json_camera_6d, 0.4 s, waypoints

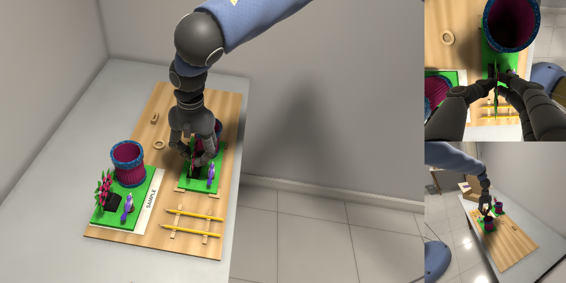R -49 38 790, 0 67 74, 98 14 -13, 0, tips 0 -11 177, 15 11 178, -15 12 178. Base. Camera 1469, 7 -68 -72
{"arm": {"position": [-0.049, 0.038, 0.790], "rotation": [0.191, -0.727, 0.659, 0.982, 0.143, -0.126], "gripper": 0.000, "thumb": [0.000, -0.011, 0.177], "index": [0.015, 0.011, 0.178], "middle": [-0.015, 0.012, 0.178]}, "base": [0.000, 0.000, 0.000]}

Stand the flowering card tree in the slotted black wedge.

{"arm": {"position": [-0.049, 0.042, 0.795], "rotation": [0.191, -0.727, 0.660, 0.982, 0.144, -0.125], "gripper": 0.000, "thumb": [0.000, -0.006, 0.175], "index": [0.015, 0.007, 0.177], "middle": [-0.015, 0.008, 0.177]}, "base": [0.000, 0.000, 0.000]}
